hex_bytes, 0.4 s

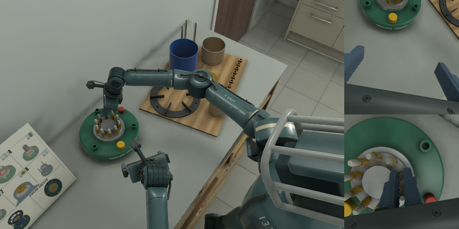R -258 1008 741, -35 94 -6, -16 0 99, 8. L -79 867 444, -24 76 61, 93 0 37, 110. Base. Camera 1127, 1 81 59, 100 -2 0

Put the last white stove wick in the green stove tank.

8168027CF7FF7FA7FFD53800800800800800800000800800800
